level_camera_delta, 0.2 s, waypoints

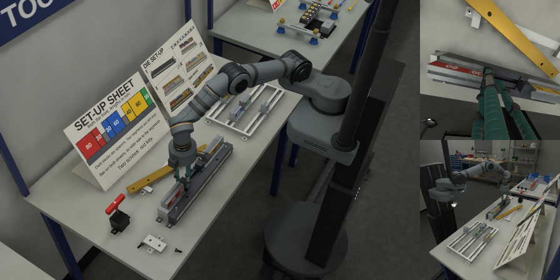R -92 1365 1061, 0 100 0, -47 0 88, 35. Base. Camera 2295, 0 73 68, 100 0 0

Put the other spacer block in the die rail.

R500507498500500500489 B500500500
